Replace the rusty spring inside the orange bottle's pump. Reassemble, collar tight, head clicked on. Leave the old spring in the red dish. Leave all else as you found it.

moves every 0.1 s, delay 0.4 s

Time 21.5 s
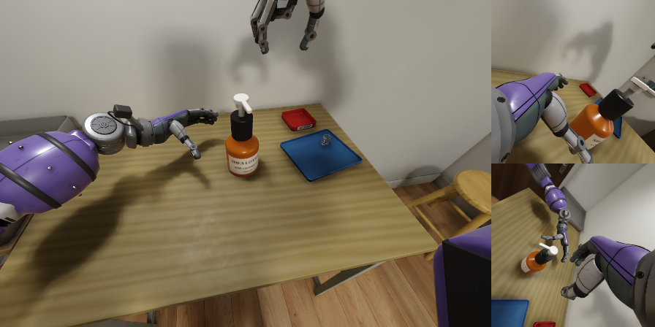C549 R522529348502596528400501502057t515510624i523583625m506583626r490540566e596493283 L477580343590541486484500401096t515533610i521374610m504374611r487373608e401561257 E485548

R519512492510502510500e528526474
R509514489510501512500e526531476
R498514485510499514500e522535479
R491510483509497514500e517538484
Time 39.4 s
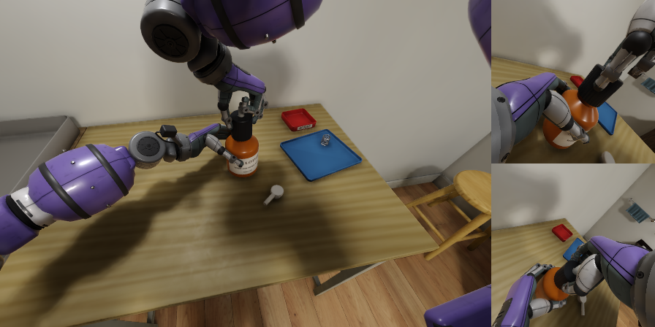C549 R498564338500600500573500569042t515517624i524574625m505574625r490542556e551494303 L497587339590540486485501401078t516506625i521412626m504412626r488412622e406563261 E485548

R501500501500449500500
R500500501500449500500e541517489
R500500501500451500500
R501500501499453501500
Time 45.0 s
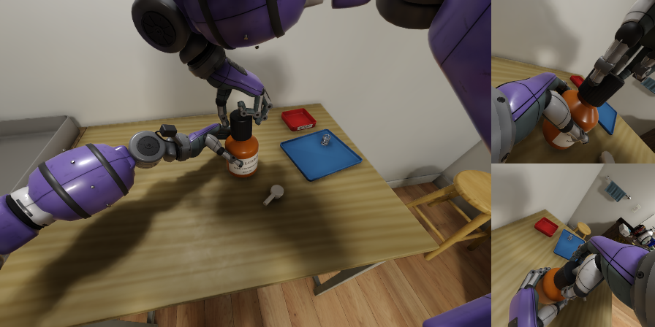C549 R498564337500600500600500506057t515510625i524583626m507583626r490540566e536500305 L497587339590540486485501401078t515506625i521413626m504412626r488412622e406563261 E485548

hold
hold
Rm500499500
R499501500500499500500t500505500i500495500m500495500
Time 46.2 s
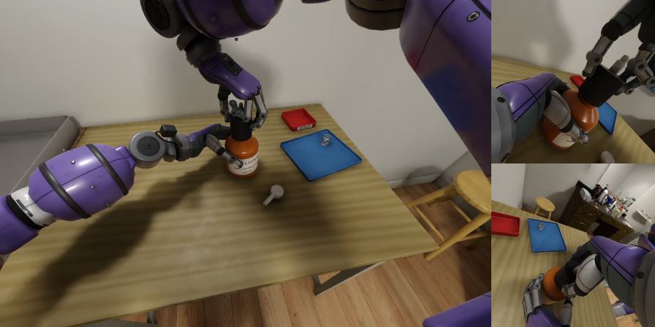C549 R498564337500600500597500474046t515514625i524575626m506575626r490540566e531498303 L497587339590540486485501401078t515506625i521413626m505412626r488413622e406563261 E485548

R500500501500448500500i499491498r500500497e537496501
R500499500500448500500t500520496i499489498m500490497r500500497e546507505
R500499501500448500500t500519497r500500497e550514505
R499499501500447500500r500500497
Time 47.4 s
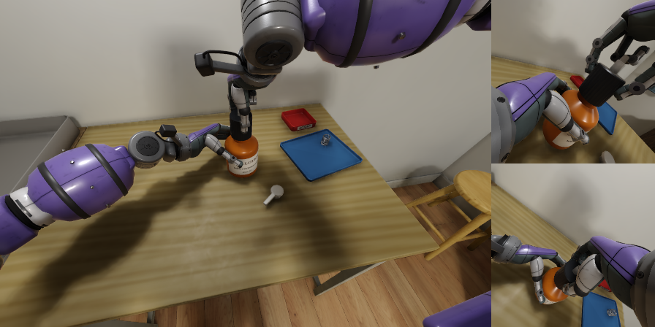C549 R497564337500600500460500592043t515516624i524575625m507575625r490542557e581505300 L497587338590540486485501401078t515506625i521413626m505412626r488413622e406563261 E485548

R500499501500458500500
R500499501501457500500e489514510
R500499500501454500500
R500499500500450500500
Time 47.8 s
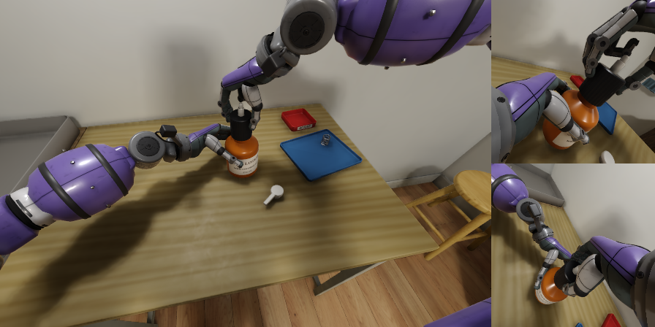C549 R497564337500600500411500546043t515516624i524575625m507575625r490542556e588511298 L497587338590540486485501401078t515506625i521413626m505412626r488413622e406563261 E485548

R500499500500447500500e462512519
R499499500500445500500
R499499499501446500500
R500499499501449499500e448501512
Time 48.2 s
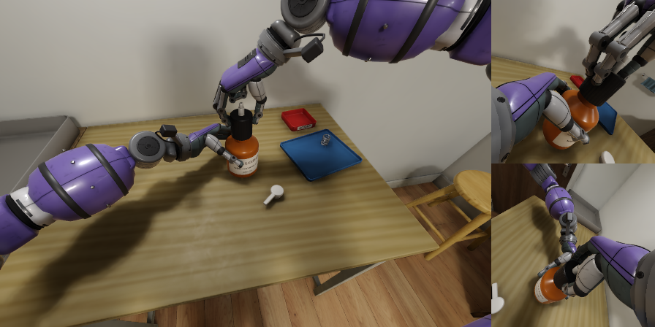C549 R497563337500600500402500480043t516516624i524575625m507574625r490542556e581519304 L497587339590540486485501401078t516506625i521413626m505412626r488413622e406563261 E485548

R500499500500457499500
R500499500500468499500
R501499500501481499500t500520497r500501500
R501499500501493499500
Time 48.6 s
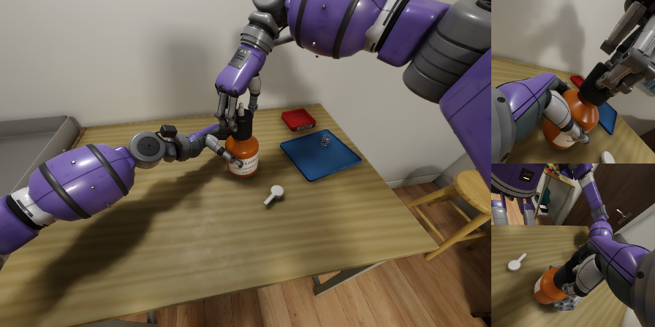C549 R497563337499600500446500416043t516516624i524575625m507574625r490542556e560521310 L497587338590540486485501401078t515506625i521413626m505412626r488413622e406563261 E485548

hold
hold
R500500501500501499500t500511498i499494499m500495499
R500500501500502500500t500501500i500499500m500499500
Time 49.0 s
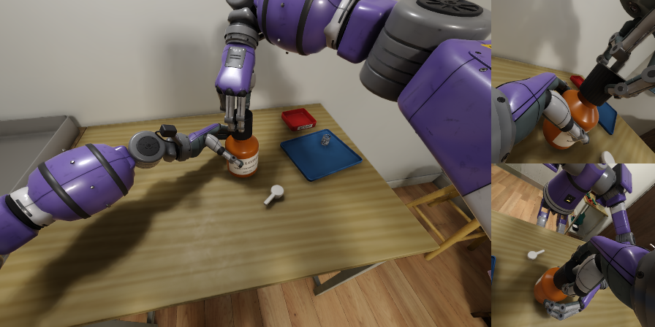C549 R497563337499600500475500403043t516516624i524574625m507574625r490543556e551521311 L497587338590540486485501401078t515506625i521413626m505412626r488413622e406563261 E485548

R500500500500504500500t500499500i500501500m500501500
R500500500500507500500t500499500i500502500m500501500e508497499
R500500501500517500500t500498500i500502500m500502500
R500500501500528500500t501498500i500503500m500503500
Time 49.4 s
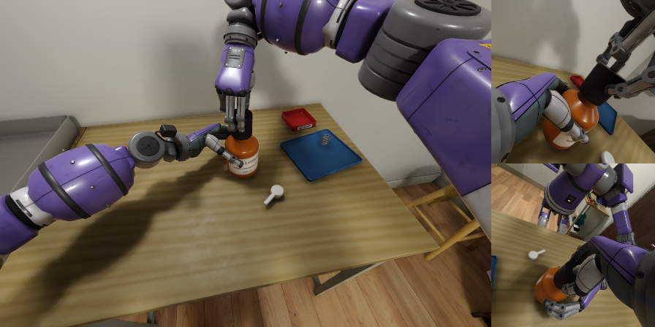C549 R497563337500600500474500404045t516515624i524575625m507575626r490543556e551521311 L497587339590540486485501401078t515506625i521413626m505412626r488413622e406563261 E485548

R501500501500540500500t500495500i500506500m500507500r500498503e541498494
R500500501500548500500t500498500r500497506
R500500500500552501500m500503500r500497507e549494485 Lt499473503i499520499m499510499
R500500500500553501500r500499506
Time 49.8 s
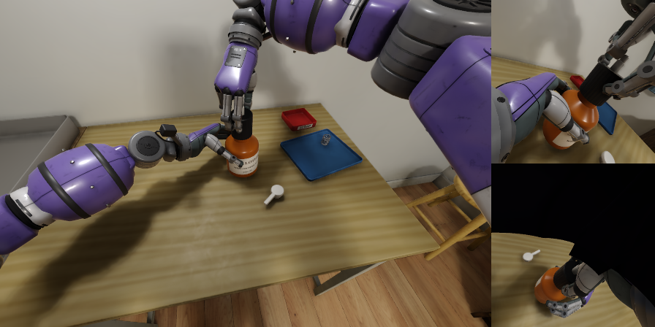C549 R497563337500600500450500413050t515513624i524577625m507577626r490543556e558521311 L497587338590540486485501401078t515506625i521413626m505412626r488413622e406563261 E485548

R501499501500551501500r500500504
R500500501500551501500e529481482
R500500500500546501500e519472483
R500500500500543501500r500500501
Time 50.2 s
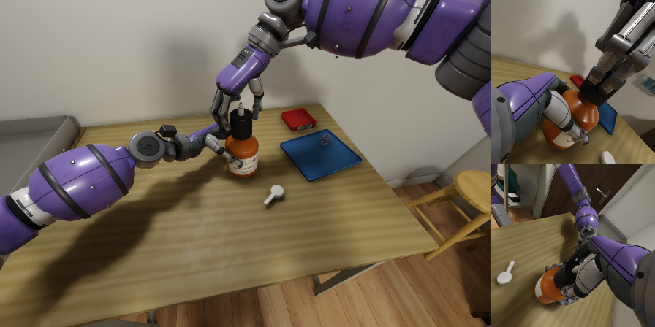C549 R497563337501600500405501470057t515510624i524582625m507583626r490540563e578519305 L497587339590540486485501401078t515506625i521413626m504412626r488413622e406563261 E485548

R500500500500541501500
R500500500500541501500e498488497
R500500500500541500500e493502505
R500500501500545500500
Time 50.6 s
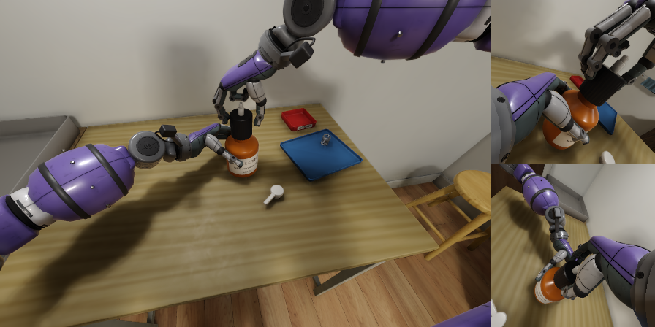C549 R497563337501600500408500539057t515511624i524582625m507582626r490540566e587509298 L497587339590540486485501401078t515506625i521413626m504412626r488413622e406563261 E485548

R500500502500549500500
R499500501500552500500
R499500501500554500500
R500500501500554500500e451489511
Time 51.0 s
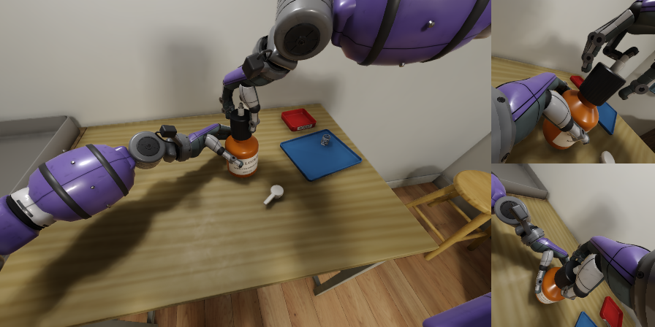C549 R497564337500600500448500585057t515511624i524582625m507582626r490540566e584506299 L497587339590540486485501401078t515506625i521413626m504412626r488413622e406563261 E485548

R500501500500553500500e450488507
R500500500499552499500e451490504
R501500500499553499500
R500501500499553500500e456497500
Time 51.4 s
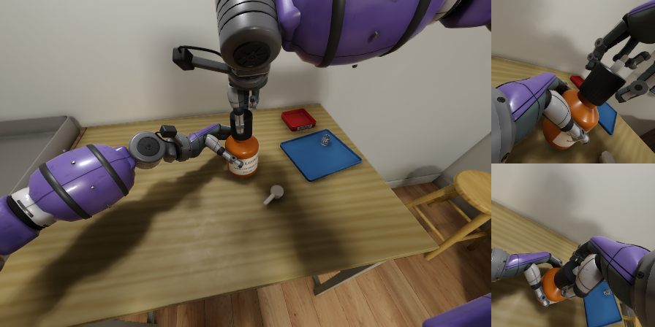C549 R497563337499600500524500597057t515511624i524582625m507582626r490540566e566501304 L497587339590540486485501401078t515506625i521413626m504412626r488413622e406563261 E485548

R500501499500553500500e459496497
R500499500500553499500
R500500500499552500500e470506499
R500501500500545500500
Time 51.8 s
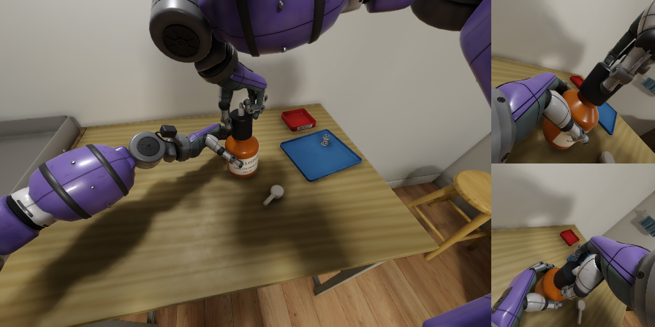C549 R498564337499600500586501552057t515511624i524582625m507582626r490540566e547499306 L497587339590540486485501401078t515506625i521413626m504412626r488413622e406563261 E485548

R499500500500535500500e481498495
R500501500500521500500e485492493
hold
R500500501500501500500
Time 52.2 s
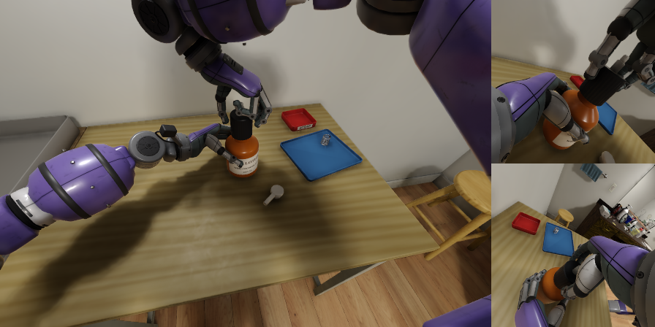C549 R498563337500600500598500479057t515511624i524582625m507582626r490540566e534501305 L497587338590540486485501401078t515506625i521413626m504412626r488413622e406563261 E485548

hold
hold
R501500500500499500500t500501500i500499500m499498500
R501500500500498500500t500505500i500495500m499495500
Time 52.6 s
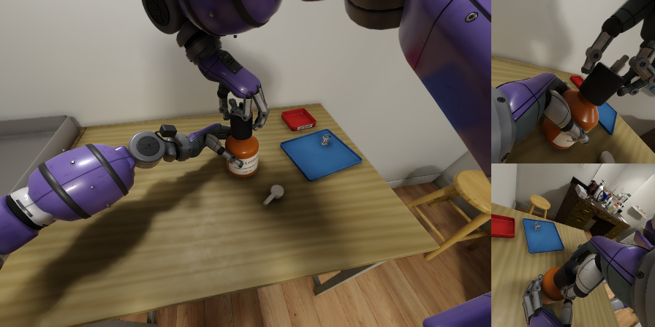C549 R498563337500600501592500461057t515511624i524582625m507582626r490540566e530499303 L497587339590540486485501401078t515506625i521413626m504412626r488413622e406563261 E485548

R500500500500497500500m500495500
R500500500500493500500t499505500i500495500m500494500
R500500501500483500500t499504500i500495500m500494500
R500500501500472500500t499499500i500495500m500494500e507488496
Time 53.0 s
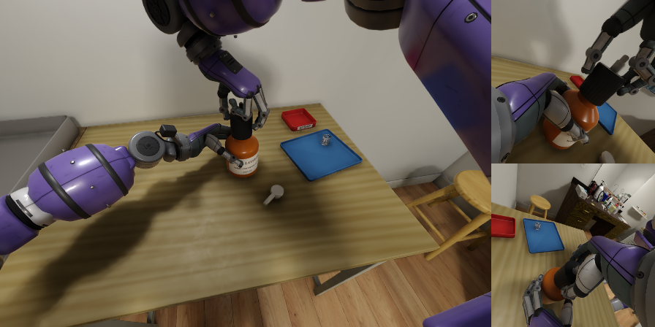C549 R498563337500600500593500462054t516512624i524581625m506580626r490540566e530498303 L497587339590540486485501401078t515506625i521413626m504412626r488413622e406563261 E485548

R500500500500461500500i500495500m500500499
R500500500500454500500t500507499i499497499m500496498r500500499e524489499
R499500500500451500500t501516498i499495499m500494498r500500497
R499500501500451500500t501522496i499492498m500491497
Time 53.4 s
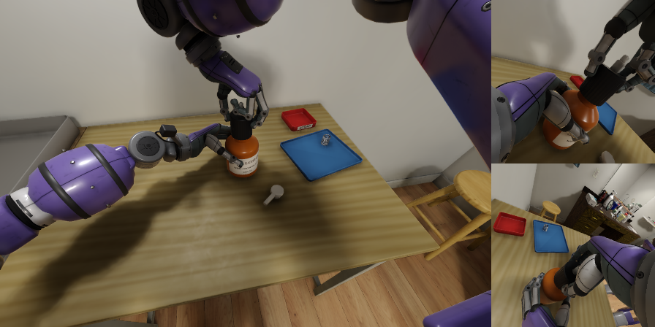C549 R498563337500600500599500487046t516514625i524575626m506575626r490540566e532496302 L497587339590540486485501401078t515506625i521413626m504412626r488413622e406563261 E485548

R500500501500451500500t501519497m500491498r500500497e540501502
R500499500500450500500t500519496i499489498m500489497r500500497e548514506
R500499500500450500500
R499499501500451500500r500500497e551520501
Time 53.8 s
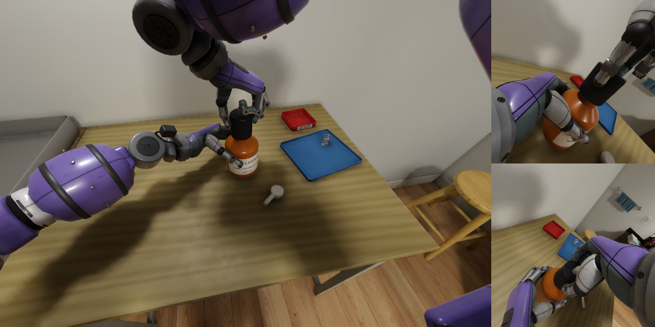C549 R498563337500600500584500555044t516516624i524575625m506575625r490540564e544491302 L497587339590540486485501401078t515506625i521413626m504412626r488413622e406563261 E485548

R499499500500450500500
R500499500500450500500t501519497r500501497
R500499500500450500500e543516489
R500499500500450501500
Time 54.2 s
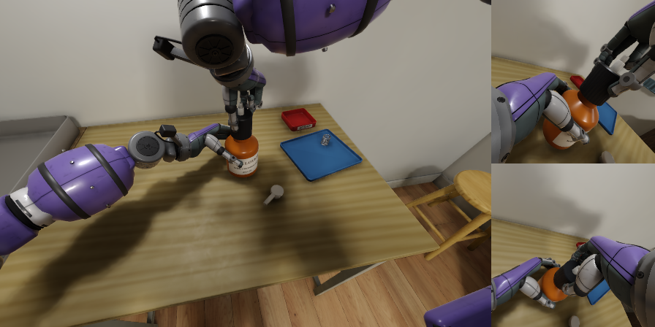C549 R497563337500600500524500597043t515517624i524575625m506575625r490540560e565498303 L497587339590540486485501401078t515506625i521413626m504412626r488413622e406563261 E485548

R500499500500452501500m500490498r500501498
R500499500500456500500e516512495
R500499500500457500500
R499499500500457500500e503524505
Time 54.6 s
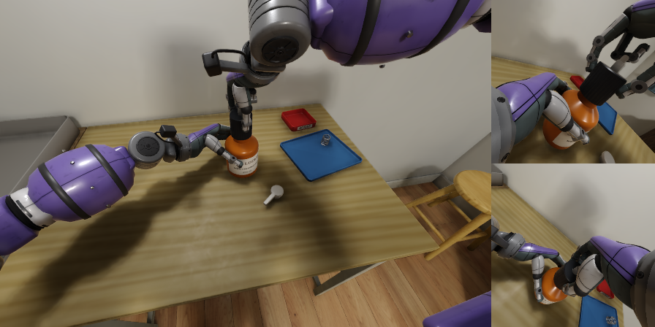C549 R497563337500600500451500587043t515516624i524575625m506575625r490541558e583506299 L497587338590540486485501401078t515506625i521413626m504412626r488413622e406563261 E485548

R500498500500456500500e493533512
R500497500500453500500
R500497500500454500500
R500496499500463500500
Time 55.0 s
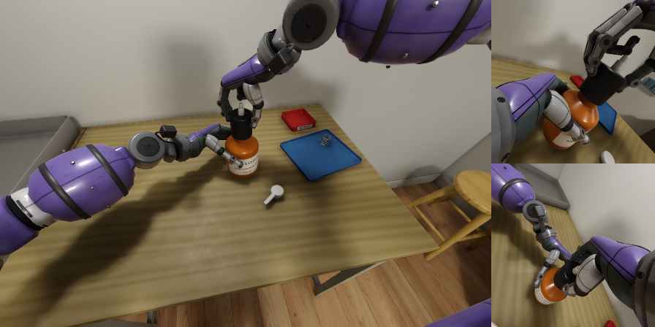C549 R497563337500600500408500538043t515516624i524575625m506574626r490542556e588514299 L497587338590540486485501401078t515507625i521413626m504412626r488413622e406563261 E485548

R500496499500474500500
R499496499500488500500
R499497499500497500500 Lt497473503i499520498r501505500
hold
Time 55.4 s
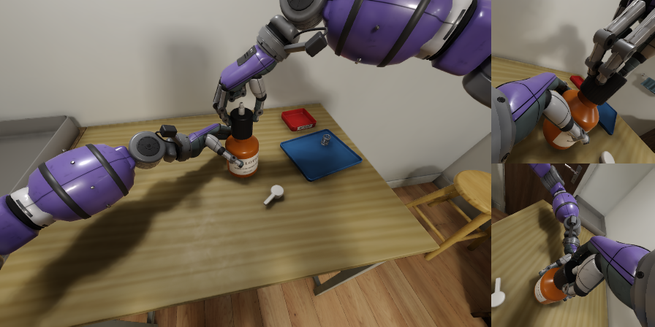C549 R497562337500600500403500476043t515516624i524575625m506574626r490542556e580523304 L497587338590540486485501401078t516506625i521413626m504412626r488413622e406563261 E485548

hold
hold
R500496500501488500500
R501497500501475500500
R500497500500463500500e464498512
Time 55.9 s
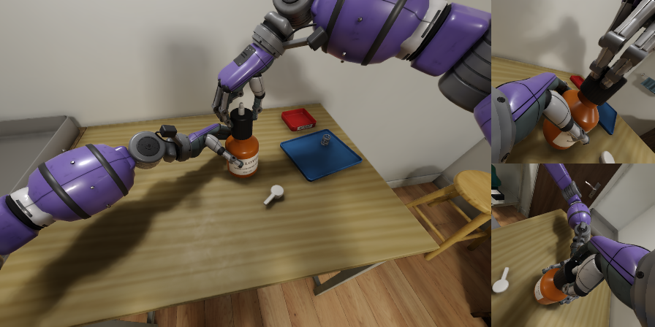C549 R497562337500600500406500466043t515516625i524574625m506574626r490542556e577524306 L497587338590540486485501401079t515507624i521414626m504413626r488413622e406563261 E485548

R500497500500455499500
R500497499500450499500t502520496i499491498r500501500
R500497499500453499500e452496505
R500497499500465499500
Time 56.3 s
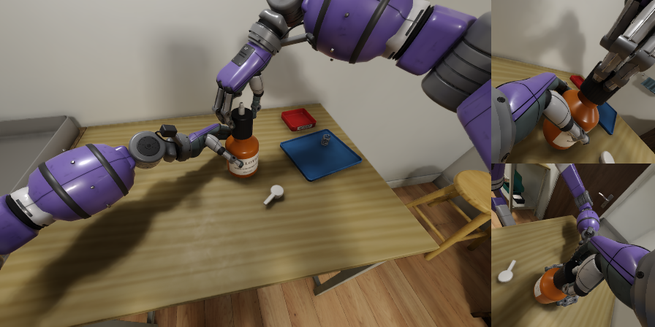C549 R497562337499600500422500437043t515516625i524574625m506574626r490542556e569524309 L497587338590540486485500401079t516507625i521414626m504413626r488413622e406563261 E485548

R500497500501478499500e478491500
R501497500501485499500e486488499
R501497500500486499500e487488498
R500497500500486499500e488486498
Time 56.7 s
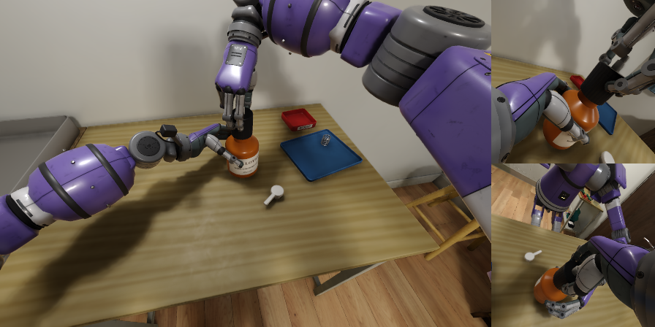C549 R497562337499600500476500403043t516516625i524574625m506574626r490543556e550523311 L497587338590540486485501401079t516507625i521414626m504413626r488413622e406563261 E485548

R500497500501487500500e489483496
R501497500501492500500
hold
hold
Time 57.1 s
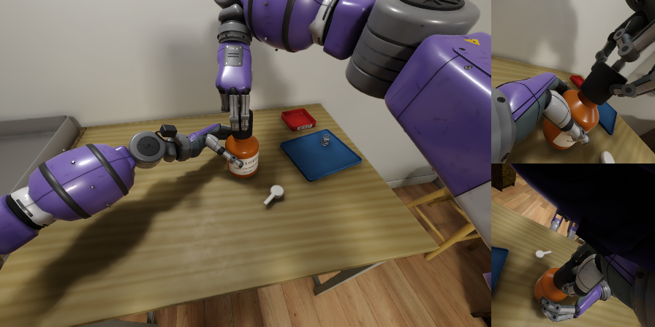C549 R497562337500600500499500400043t516516625i524574625m506574626r490543556e544519311 L497587338590540486485501401079t516507625i521413626m504413626r488413622e406563261 E485548

R500497500
hold
hold
R500500500
hold
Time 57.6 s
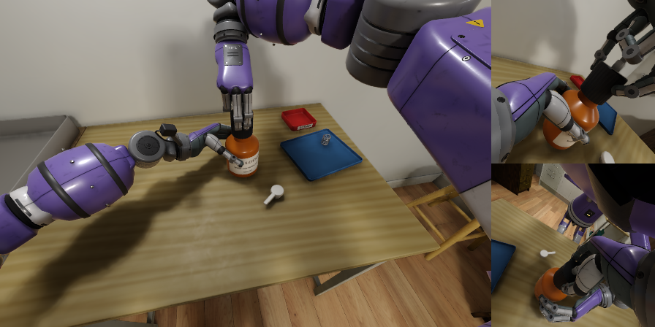C549 R498562337500600500506500400043t516516625i524575625m506574626r490543556e543516310 L497587338590540486485500401079t516507625i521413626m504413626r488413622e406562261 E485548

hold
hold
R500500500t499520496
hold
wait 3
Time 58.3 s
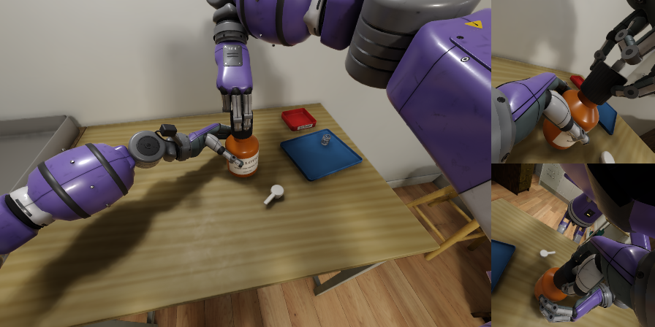C549 R497562337500600501505501400043t516516625i524575625m506574626r490543556e543516311 L497587338590540486485501401079t515507625i521413626m504413626r488413622e406563261 E485548

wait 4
R500498500500501500500t500511498i500495499m500494498
R500496500t500501500i500499500m500499500
R501496500500503500500t500499500i500501500m500501500
R500497500500507500500t500499500i500502500m500502500
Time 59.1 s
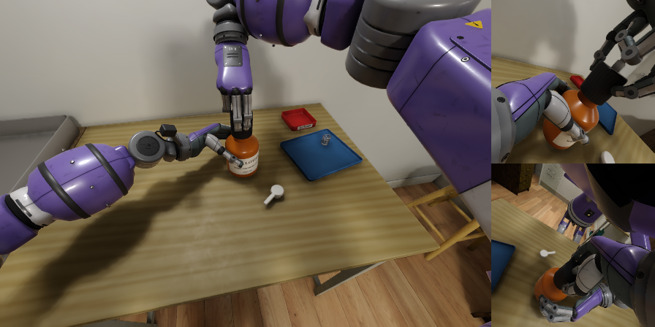C549 R497562337500600501505501400043t515516624i524575625m506574626r490543556e543516311 L497587338590540486485501401079t515507625i521413626m504412626r488413622e406563261 E485548

R500498500500517500500t500499500i500502500m500502500 Lt499473503m500510498
R500500501500528500500t500498500i500503500m500502500
R500501501500540500500t500495500i500506500m500507500r500499503e538498498
R500501501500549501500t500497500m500506499r500499505
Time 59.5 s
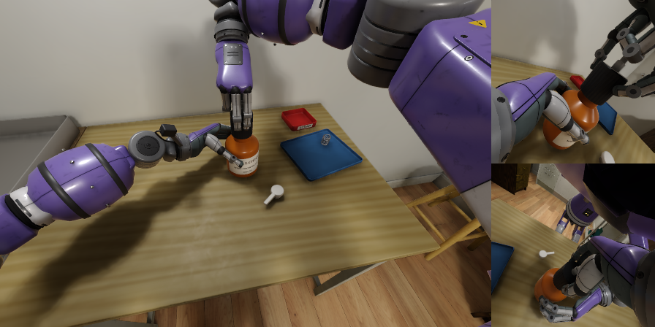C549 R498561337500600501500501400047t515513625i524576625m506576626r490543556e544516311 L497587338590540486485501401079t515507625i521413626m504412626r488413622e406563261 E485548

R501500501500553501500t500499500r500499505e554493490
R500501500499553501500i499501500r500499505
R500500500499553501500t500501500r500499505e548490482
R500500501500554501500r500499504
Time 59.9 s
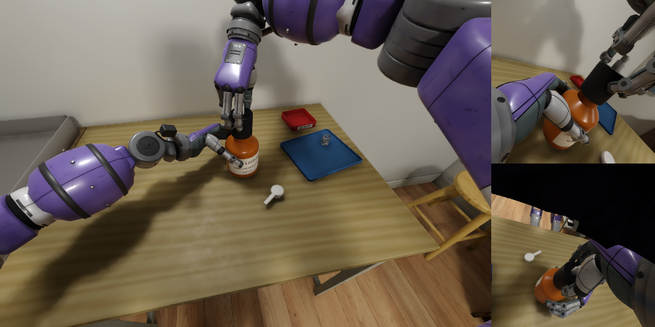C549 R497562337501600501446501416057t515510625i524581625m506582626r490542559e560516310 L497587338590540486484501401078t515507625i521413626m504412626r488413622e406563261 E485548

R500500501501550501500e533480479
R500501501501547501500
R500501500500544501500e510469482
R500500500499539501500
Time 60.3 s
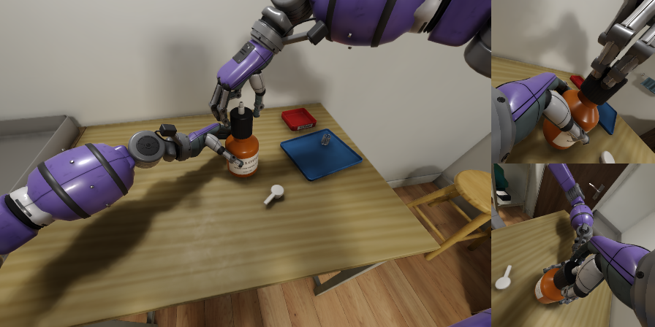C549 R497561337501600500402501481057t515511625i523582625m506583625r490541565e580510302 L497587338590540486484501401078t515507625i521413626m504412626r488413622e406563261 E485548

R500500500500537501500e497478491
R500501500500539500500e497492498
R500501500500539500500e494503505
R499500501500541500500e489509511
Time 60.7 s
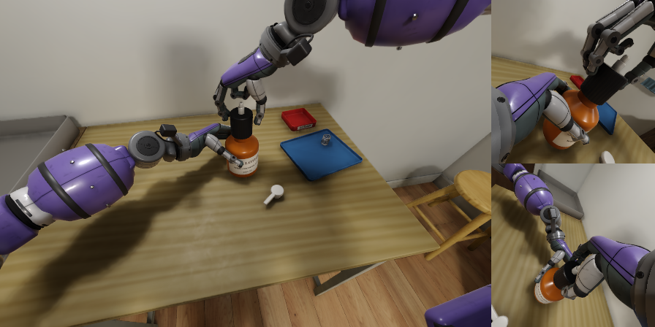C549 R498561337500600500410500543057t515511625i523582625m506583625r490541566e585498295 L497587338590540486485501401078t515507625i521413626m504412626r488413622e406563261 E485548

R499500502500546501500e480512516
R500501502500549501500
R500500501500542500500
R500499500500532500500
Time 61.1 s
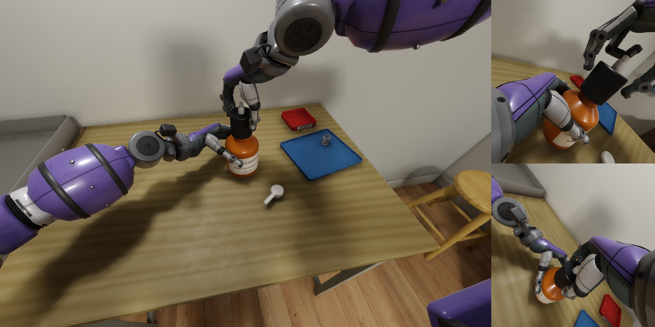C549 R498562337501600500449500586057t515511625i523582625m506583625r490541566e582498296 L497587338590540486484501401078t515507625i521413626m504412626r488413622e406563261 E485548

R500501500500517500500
hold
hold
hold
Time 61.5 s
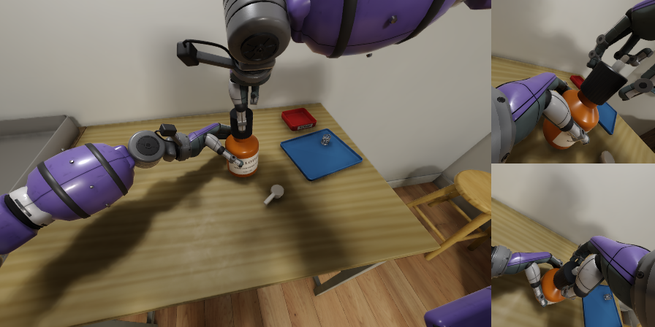C549 R498561337499600500508500600057t515511625i523582625m506583625r490541566e570497301 L497587338590540486484501401078t515507625i521413626m504412626r488413622e406563261 E485548

R500500500500499499500t500505500i500495500m500495500
R500500500500498500500 Lt500473503m500510499r499504500
R500500501500496500500i500495500m500495500
R501500501500493500500t500504500i500495500m500495500
R500500500500483500500t500499500i500495500m500495500
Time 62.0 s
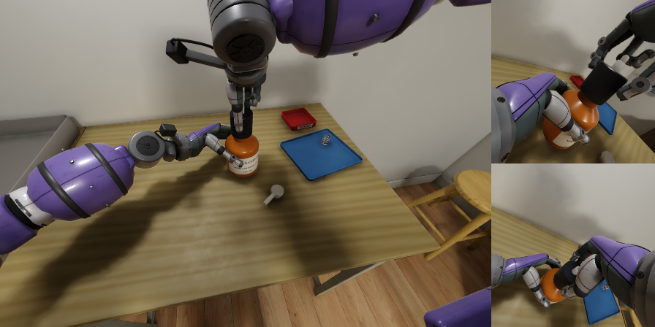C549 R498562337500600501512499599056t515511625i523582625m506583625r490541566e568497302 L497587338590540486485501401078t515507625i521413626m504412626r488413622e406563261 E485548

R500500500500472500500i500499500m500495500
R500500500499463500500t500507499i500498499m500498499e531511492
R500501500499456500500t500515498i500495499m500496499r500500497
R500500500500454500500t501521496i499492499m500493498
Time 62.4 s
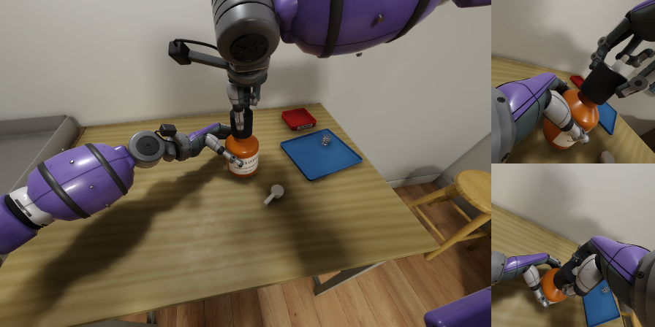C549 R498562337500600501503499600046t516515625i523576625m506576625r490541566e572499301 L497587338590540486484501401078t516506625i521413626m505412626r488413622e406563261 E485548

R500500500500455501500i499491499m500492498r500500497e521515494
R500500501500456501500i499489498m500489497r500500497
R500500501500457500500t501518497e506523504
R500499501500456500500r500500497
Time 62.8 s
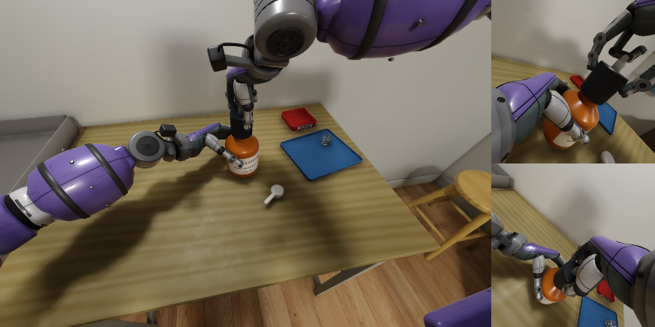C549 R498562337500600500448500585044t515516624i524576625m506576625r490541564e585505298 L497587338590540486485501401078t516506625i521413626m505412626r488413622e406563261 E485548

R500499501500454500500
R500499500500453500500r500501497
R500499500500452500500
R500499500501458500500
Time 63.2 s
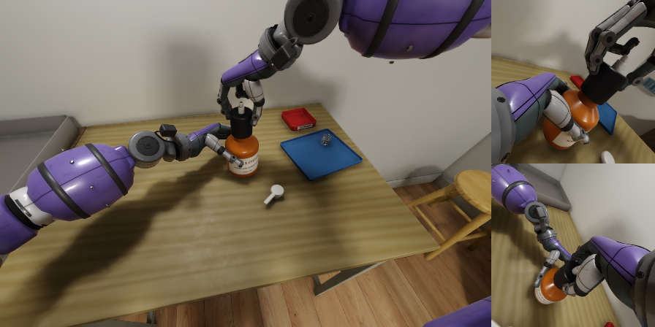C549 R498562337500600500407500536043t515517624i524575625m507575625r490541561e587513299 L497587338590540486485501401078t516506625i521413626m505412626r488413622e406563261 E485548

R499499500501465500500r500501498e473504511
R499499500500479500500
R500500500500492500500
hold
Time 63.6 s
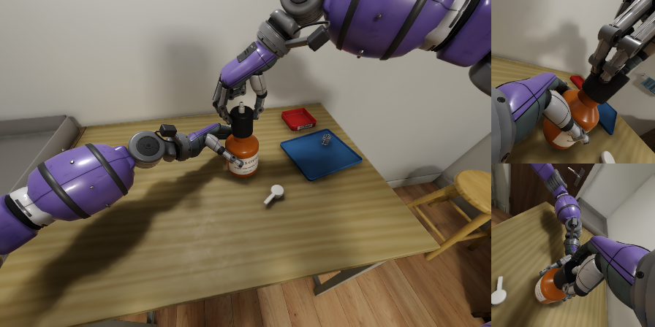C549 R498561337500600500405500469043t515517624i524575625m507575625r490542557e577521306 L497587338590540486485501401078t516506625i521413626m505412626r488413622e406563261 E485548

Rt502520497i499490499r500501500
hold
hold
hold
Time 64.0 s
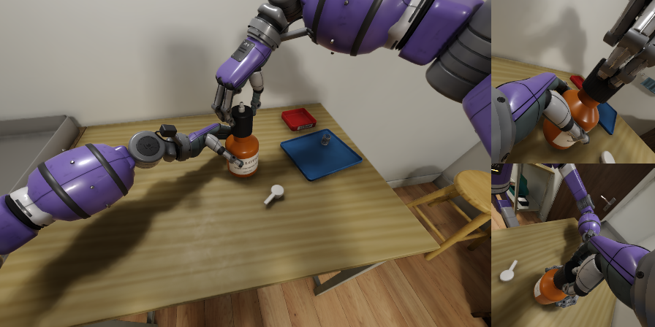C549 R498561337499600500417500445043t515517624i524575625m507575625r490542556e572521307 L497587338590540486485501401078t516506625i521413626m505412626r488413622e406563261 E485548

R500491500500502500500
R500482500500503500500
R500476500500504500500
R500472501500505500500
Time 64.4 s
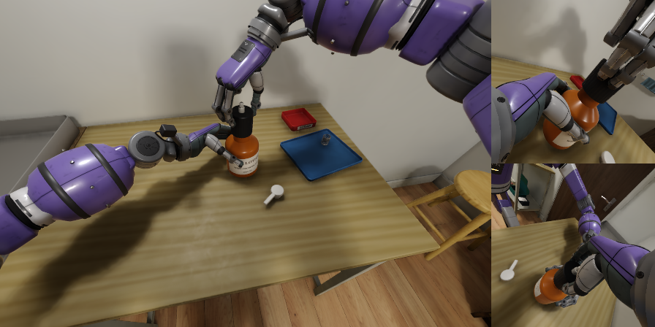C549 R498561337500600501416500445043t516517625i524575626m507575625r490543556e572521307 L497587338590540486485501401078t516506625i521413626m505412626r488413622e406563261 E485548

R500466500500506500500e501482496
R502465499500506500500e502481495
R508473494500506500500e510486493 Lt499473503r501505500
R516484488499506500500
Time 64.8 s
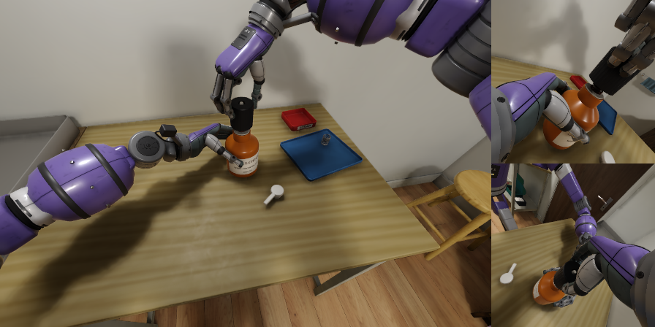C549 R498553337500600501414500449043t516517625i524575626m507575625r490543556e572517307 L497587338590540486485501401078t516506625i521413626m505412626r488413622e406563261 E485548

R526494481500507500500
R534502475500508500500
R537511472500509500500
R536520472499509500500e545512471
